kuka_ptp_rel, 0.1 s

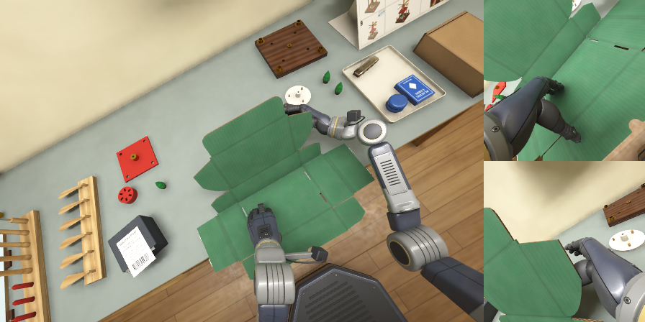R joints 5 47 9 57 62 -56 12, 723 -114 900, 22 94 -25, 98 -21 6, 96, tips 16 -11 123, 21 106 124, 4 106 125, -13 107 122, -28 104 102. L joints 5 36 -30 105 11 -102 15, 494 63 818, -4 2 -100, -96 27 5, 96, tips 14 13 123, 21 -106 124, 5 -109 124, -13 -107 122, -28 -104 102. Torso joints 441. Base. Camera 446 51 1484, 39 -2 -92, -47 -87 -18

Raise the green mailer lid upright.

R: PTP_REL {A1 0.06, A2 -3.03, A3 -0.04, A4 5.38, A5 -0.82, A6 -1.33, A7 2.52}
L: PTP_REL {A1 -0.16, A2 0.44, A3 0.20, A4 -0.55, A5 0.43, A6 -0.39, A7 0.05}
L: GRIP(89.7)
